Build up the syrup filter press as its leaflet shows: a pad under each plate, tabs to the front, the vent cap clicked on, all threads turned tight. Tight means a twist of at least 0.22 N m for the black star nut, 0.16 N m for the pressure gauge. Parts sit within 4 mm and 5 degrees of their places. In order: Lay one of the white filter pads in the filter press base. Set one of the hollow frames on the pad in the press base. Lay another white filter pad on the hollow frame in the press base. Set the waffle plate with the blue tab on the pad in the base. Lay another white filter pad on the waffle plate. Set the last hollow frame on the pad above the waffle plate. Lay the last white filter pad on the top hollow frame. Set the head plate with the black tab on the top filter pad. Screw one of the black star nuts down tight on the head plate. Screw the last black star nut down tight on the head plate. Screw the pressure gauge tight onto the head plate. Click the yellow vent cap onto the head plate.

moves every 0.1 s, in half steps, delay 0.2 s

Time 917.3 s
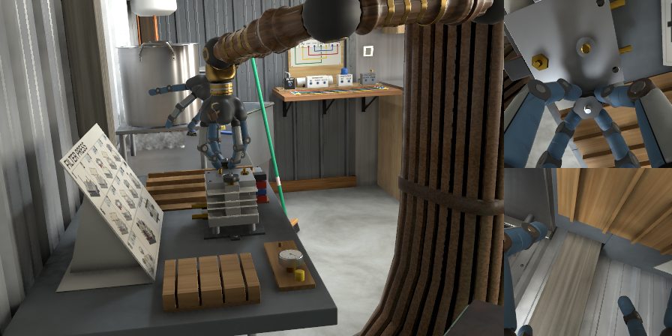C515 R439572670436577500474478406149t500415679i646500657m500585679r354500657e526510766 L479584591500600501413501450032t500526677i526500677m500474677r474500677e539494508

L503494500500590500500e497498506
L504494499501590501500
L504494499501592501500e499496501
L504494499500592500500i464500476m502536476
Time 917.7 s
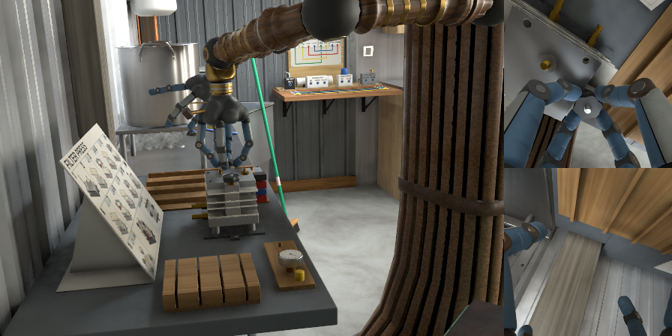C515 R438571670436577500474478406149t500415679i646500657m500585679r354500657e526510766 L479584591500600500402500518032t500525677i526500677m499474677r474500677e539494508

L503494500500568500500t500488494i480500490m501519490r518500491e496498507
L503494500500528500500t500499500i500499500m499500500r501500500
L503494500501502501500t500501500i501500500m499499500r499500500
L504496499501494501500t500501499i501500499m500499499r499500499
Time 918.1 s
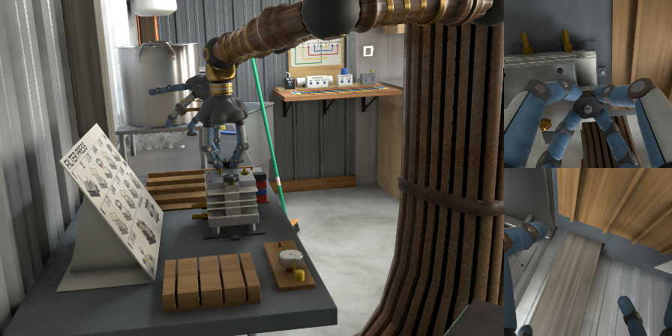C515 R439571670436577500474478406149t500415679i646500657m500585679r354500657e526510766 L479584591500600500427500568033t500526677i526500678m500474678r474500677e539493508

L504500499500472500500t500502499i501500499m500499499r499501499
L503500500500436500500t500502499i501500499m500498499r498500499e496504507
L503498500500414500500t500509501i509499501m500490501r491500501
L504498499500408500500t500509501i510499501r491500501e497508506
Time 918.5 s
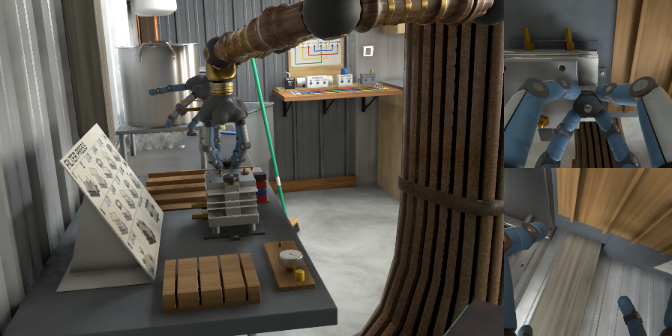C515 R439572670436577500474478406149t500415679i646500657m500585679r354500657e526510766 L479584591500600501417500555037t500528677i529500678m500472677r472500677e539493508

L504500499500408500500t500507501i508500501m500492501r492500502e496506507
L504500499500408500500t500503501
L504498499500408500500e496508507
L503496500500408500500r499500500e496502507
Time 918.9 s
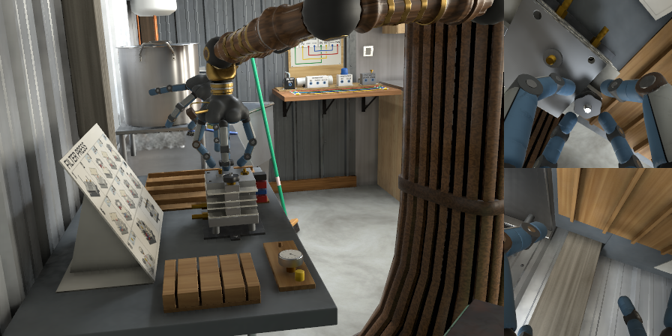C515 R439572670436577500474478406149t500415679i646500657m500585679r354500657e526510766 L479584591500600500401500487056t500538678i538500679m500462678r463500678e539494508

L503498500500408500500r499500500
L503500500500408500500e497508506
L503498500500408500500
L504498499500408500500e497504506
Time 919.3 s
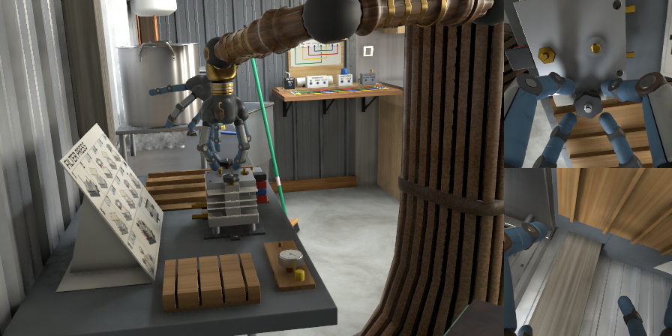C515 R439572670436577500474478406149t500415679i646500657m500585679r354500657e526510766 L479584591500600500434500425058t500538679i538500679m500461679r462500679e539495508

L503498497500408500500
L501498499500408500500e499502501
L503500500500408500500
L503496500500410500500
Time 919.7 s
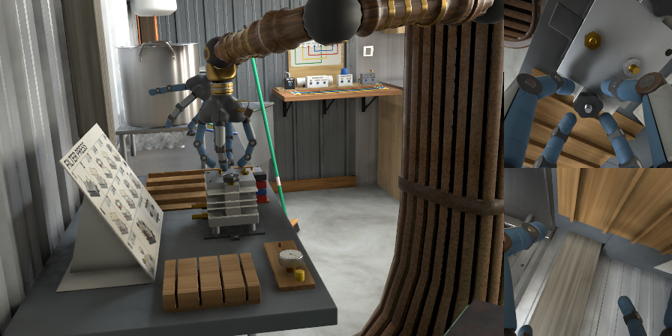C515 R439572670436577500474478406149t500415679i646500657m500585679r354500657e526510766 L479584591500600500499500400058t500538679i538500679m500461679r462500679e540496507

L503496500501410499500t500501500e500508503
L504500499501408499500
L504500499500408500500e497506506
L504500499500408500500
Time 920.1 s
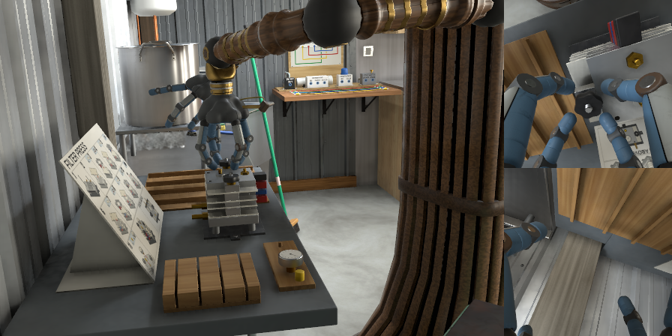C515 R439571670436577500474478406149t500415679i646500657m500585679r354500657e525510766 L478584591500600500565500424058t500539679i538500679m500461679r462500679e540497507

L503496500500408500500e499508504
L503498500500408500500
L501498499500408500500e497508506
L504500499500408500500
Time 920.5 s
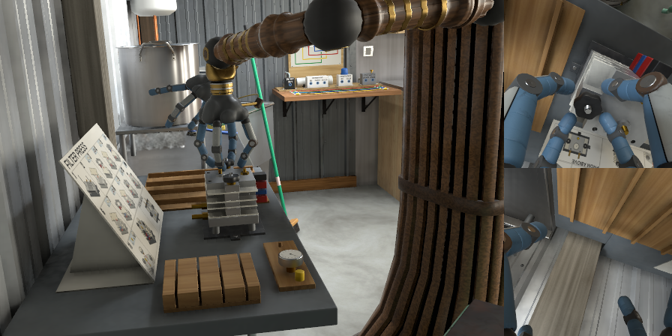C515 R439572670436577500474478406149t500415679i646500657m500585679r354500657e526510766 L479584591500600500599500485058t500539679i538500679m500461679r462500679e540498507

L504498499500408500500e500504500
L504498499500408500500
L503498500500410500500
L503498500500410500500e500508503
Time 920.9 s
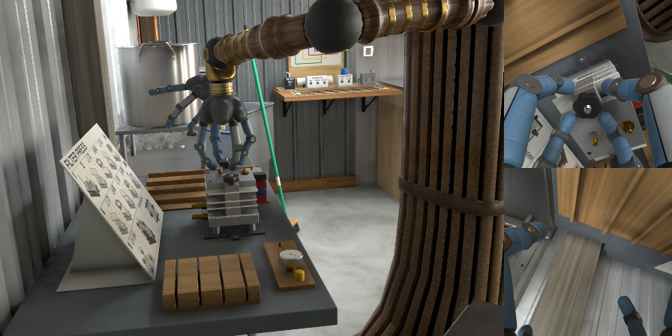C515 R439572670436577500474478406149t500415679i646500657m500585679r354500657e525511766 L479584591500600500584499554058t500539679i538500679m500461679r462500679e540500507

L503498497499408501500
L503498497499408501500t500497500i497500500m500503500r503500500
L503500500500408500500t500491500i492500500m500508500r508500500e501514501
L503498500500414500500t500488500i489500500m500511500r512500500
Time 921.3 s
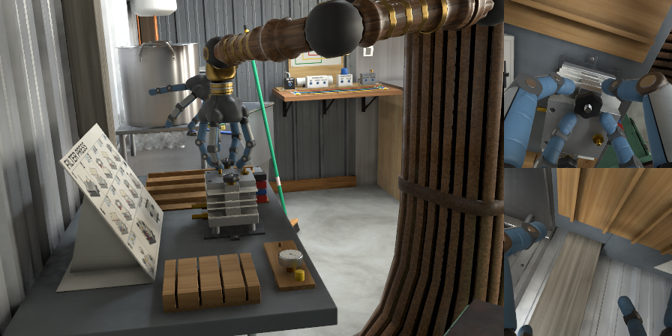C515 R439572670436577500474478406149t500415679i646500657m500585679r354500657e525510766 L479584591500600500528500596058t500539679i538500679m500461679r462500679e540502507

L503498500500448500500t500492500i492500500m500508500r508500500
Lt500493497i489500496m500511496r511500496
Lt500498500i498500500m500502500r502500500
Lt500494497i492500496m500508496r509500496
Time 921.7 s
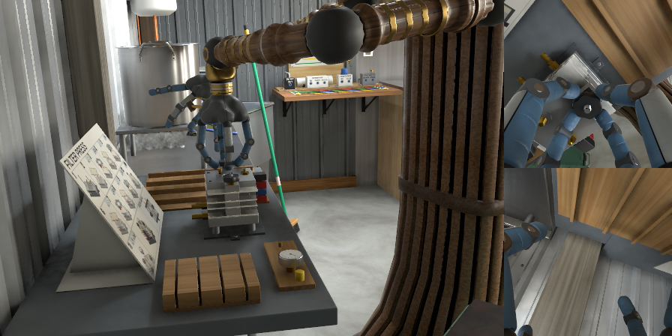C515 R439572670436577500474478406149t500415679i646500657m500585679r354500657e525510766 L479584591500600500479500598038t500528679i529500679m500471679r472500679e541504507

Lt500484492i478500488m500522488r522500488
Lt500475486i465500478m500535478r535500478
L504496499500514500500t500475485i464500477m500536477r536500477e497492503
L504496499500534500500t500475485r536500477
L504496499501560501500r535499477
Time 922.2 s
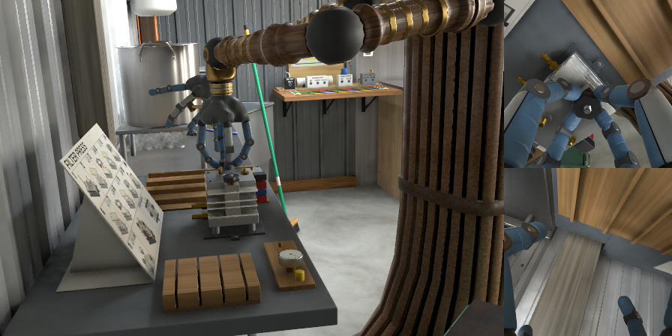C515 R439572670436577500474478406149t500415679i646500657m500585679r354500657e525510766 L479585591500600500479500598033t500525678i526500678m500473677r474500678e541505507

L504496499501580501500t500476486i465499478m502535478r534499478e497490503
L501496499499588501500
L501496499499592501500e496486504
L501494499500592500500
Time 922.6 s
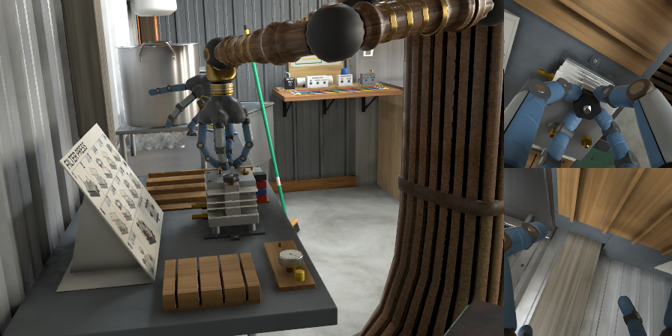C515 R439572670436577500474478406149t500415679i646500657m500585679r354500657e526510766 L479585591500600501522499598032t500525678i526501677m499473677r475500677e541503507

L501494499500590500500t500477486i466499479m502534479r533499479e497490503
L501494499500590500500
L503494500500590500500e497490503
L503494500501590501500
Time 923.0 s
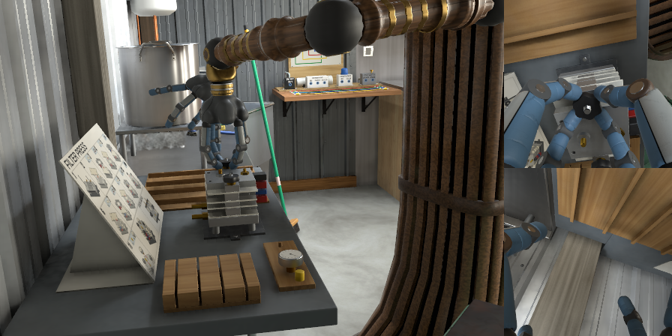C515 R439572670436577500474478406149t500415679i646500657m500585679r354500657e525510766 L479585591500600500580500560032t500525678i526501678m499473677r475500677e540500507

L503494500501592501500e496496507
L501494501500592500500
L501494501500590500500e493492510
L503494500500590500500
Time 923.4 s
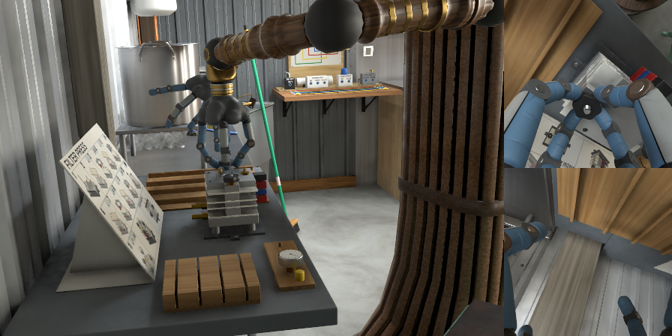C515 R439572670436577500474478406149t500415679i646500657m500585679r354500657e526510766 L479585591500600501600500494032t500525678i526501678m500473677r475500677e540499507

L503494500500590503500e497492503
L504494501501590501500
L504494501500592500500m504533479r533496479e494494509
L504494501500592500500
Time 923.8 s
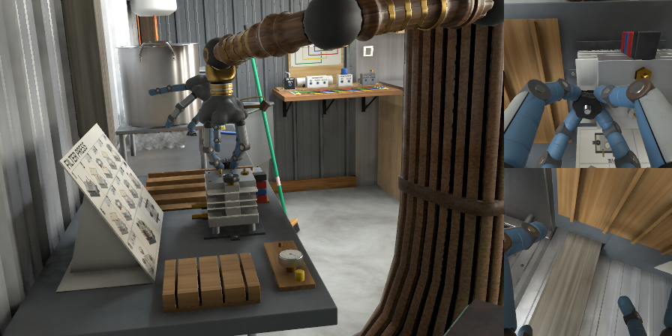C515 R439572670436577500474478406149t500415679i646500657m500585679r354500657e526510766 L479585591500600500572500431032t500525678i526500678m498473677r475502677e540497507

L504494501500592500500e496494507
L504494501501592501500
L504494501501592501500t500478487i468503480m506533480r533495479e497492503
L504494501500592500500
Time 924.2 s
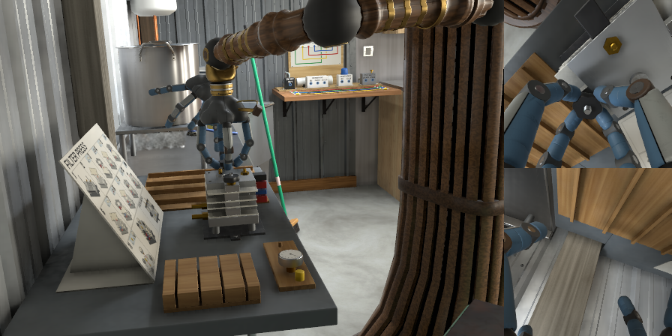C515 R439572670436577500474478406149t500415679i646500657m500585679r354500657e526510766 L479585591500600500510500401032t500525677i526498677m498473677r474502678e540496508

L504494501500592500500i468506479m509533479r533492478e494494509
L504494501500588500500
L504494501500568500500i468509480m511532480r533489479
L504494501501546501500
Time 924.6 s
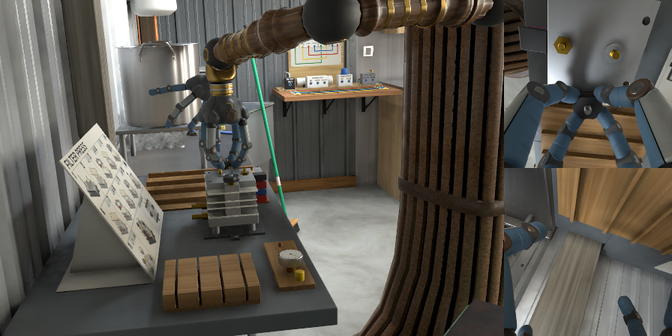C515 R439572670436577500474478406149t500415679i646500657m500585679r354500657e526510766 L479585591500600500444500417031t500525677i525496677m495474677r475504677e539495508

L504498499500482500500i468512479m513532479r532486479e497504506
Li468513479m514532480r532485480
hold
hold
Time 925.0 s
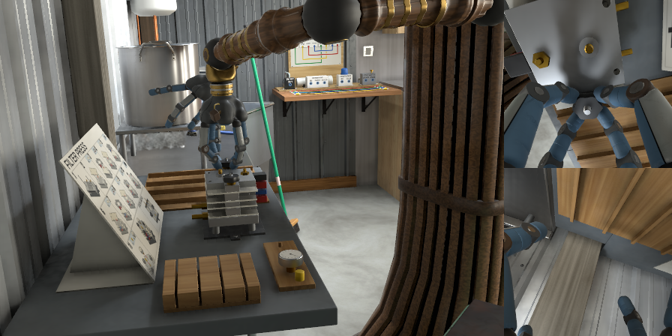C515 R439572670436577500474478406149t500415679i646500657m500585679r354500657e526510766 L478585591500600500427500432031t500525677i526496677m496474677r475504677e539495508

L506498497
L506498497500508500500t499476486i463510476m509534478r532490479
L506498497500518500500i463510475m509535477r533490478
L506498497500526500500
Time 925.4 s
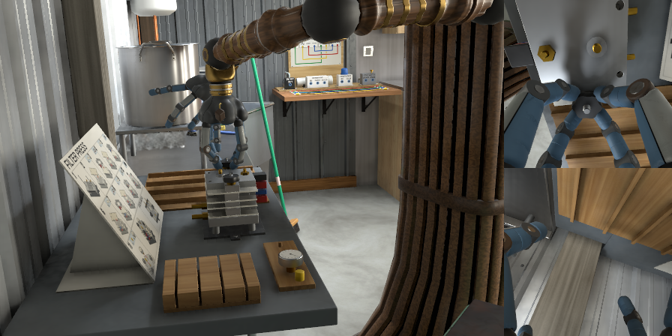C515 R439572671436577500474478406149t500415679i646500657m500585679r354500657e526510766 L478585591500600500430500429031t500525677i527498678m499474677r476501677e539495508

L506498497500530500500
L506498497500530500500e500498500
L506498497500530500500
L506498497500530500500i462512474m511535477r532489478
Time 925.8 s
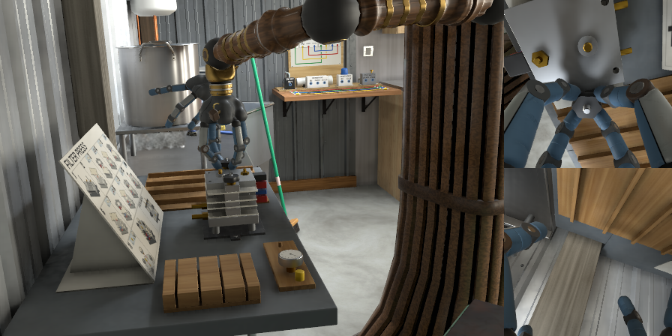C515 R439572670436577500474478406149t500415679i646500657m500585679r354500657e526510766 L478585591500600500419500441031t500525677i527498678m499474677r476500677e539495508

L506498497500530500500
L506498497500528500500
L506498497500522500500t499476485i463514474m514535477r532487478
L506498497500516500500e499494501
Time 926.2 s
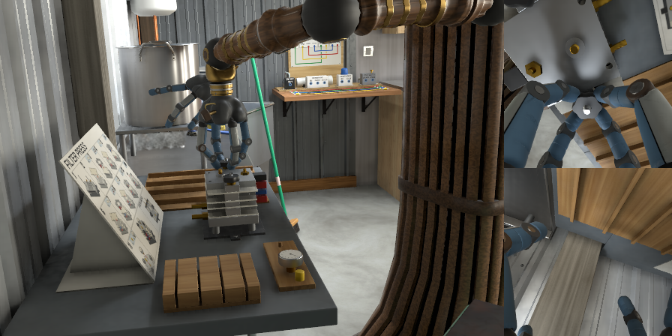C515 R439572670436577500474478406149t500415679i646500657m500585679r354500657e525510766 L478585591500600500409500458031t500525677i526497677m497474677r476501677e539495508

L504498499500514500500
L504498499500514500500t499476485i463515474m515535477r533485478
L504498499500516500500
L504498499500516500500
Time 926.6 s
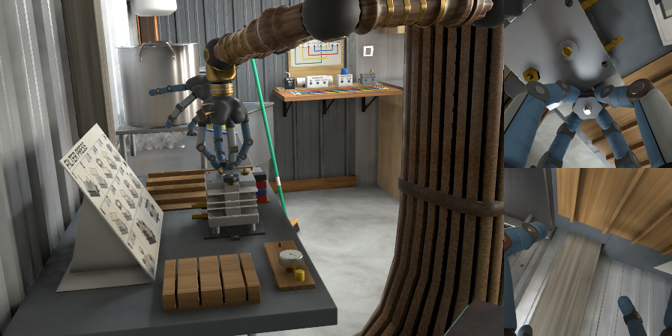C515 R439572670436577500474478406149t500415679i646500657m500585679r354500657e525511766 L478585591500600500406500467031t500525677i525497677m497474677r475502677e539494508

L504498499500498500500t499476485i463516473m516535476
hold
Lt499476485i463516474r532485478
Lt499476485i464516475m514534477
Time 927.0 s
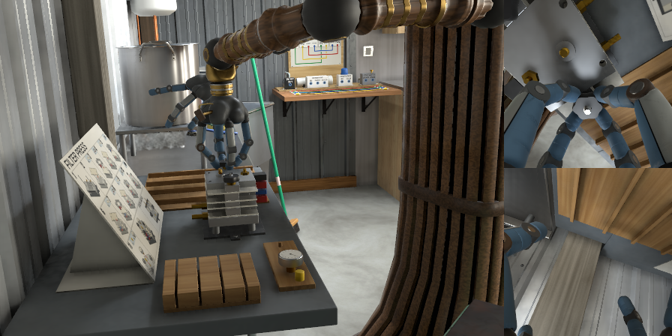C515 R439572670436577500474478406149t500415679i646500657m500585679r354500657e525511766 L478585591500600500405500468031t500525677i526498677m498474677r475501677e539494508

hold
L504498499500504500500t499482491i473510484m510526485r524490486
L504498499500496500500t500495498i492502497m503508497r507497497
L504498499500490500500t500501500i500499500m500499500r500501500
L504500499500494500500t500501500i501499500r499500500
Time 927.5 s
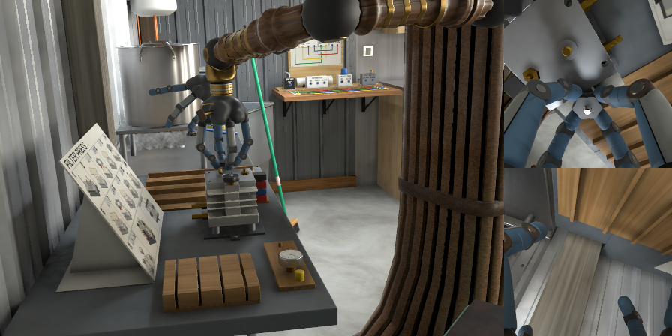C515 R439572670436577500474478406149t500415679i646500657m500585679r354500657e525511766 L478585591500600500406500466031t500525677i526501677m499474677r475500677e539494508

L503500500t500501499i501499499m500499499r499500499
Lt500502499i502499499m500498499r498500499
Lt500507500i506499500m501493500r493500500
Lt500508501i508500501m501491501r491499501
